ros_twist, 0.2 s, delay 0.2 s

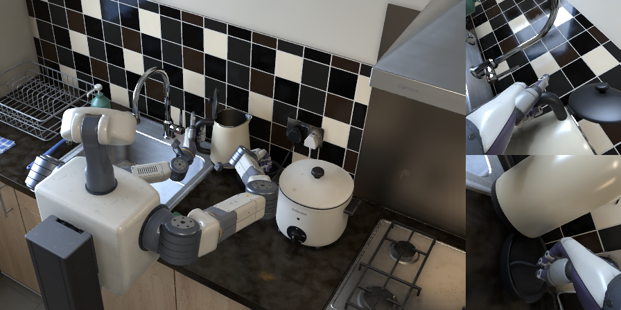R 778 -69 50, 33 -30 -89, 86 48 16, 0, tips 15 36 125, 22 50 126, 3 51 126, -13 47 122, -27 49 109. L 776 150 176, 84 -48 23, -48 -87 -5, 0, tips 65 -96 79, 21 -34 66, 5 -35 56, -11 -34 54, -29 -43 66. Base. Camera -748 -860 1479, 67 40 -62, 53 -85 2

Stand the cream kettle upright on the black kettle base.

right_twist: {linear: {x: 0.000, y: 0.000, z: 0.000}, angular: {x: 0.00, y: 0.00, z: 0.00}}
right_gripper: {position: 0.000}
right_thumb: {thumb_x: 0.000, thumb_y: 0.000, thumb_z: 0.000}
right_index: {index_x: 0.000, index_y: 0.000, index_z: 0.000}
right_middle: {middle_x: 0.000, middle_y: 0.000, middle_z: 0.000}
right_ring: {ring_x: 0.000, ring_y: 0.000, ring_z: 0.000}
right_little: {little_x: 0.000, little_y: 0.000, little_z: 0.000}
left_twist: {linear: {x: 0.004, y: -0.002, z: -0.021}, angular: {x: 0.00, y: 0.00, z: 0.00}}
left_gripper: {position: 0.000}
left_thumb: {thumb_x: 0.000, thumb_y: 0.000, thumb_z: 0.000}
left_index: {index_x: 0.000, index_y: 0.000, index_z: 0.000}
left_middle: {middle_x: 0.000, middle_y: 0.000, middle_z: 0.000}
left_ring: {ring_x: 0.000, ring_y: 0.000, ring_z: 0.000}
left_little: {little_x: 0.000, little_y: 0.000, little_z: 0.000}
cmd_vel: {linear: {x: 0.000, y: 0.000}, angular: {z: 0.00}}
